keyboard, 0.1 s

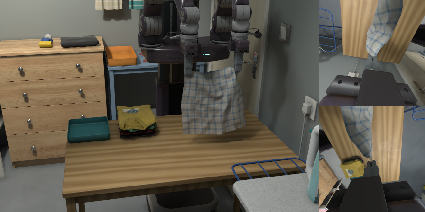R 112 446 1449, -2 100 0, 18 1 -98, 2. L 322 445 1488, 0 100 0, -19 0 98, 2. Base. Camera 792, 0 38 92, 100 1 0

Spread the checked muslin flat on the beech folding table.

R> z3 L> z3 B 0 1 0.0
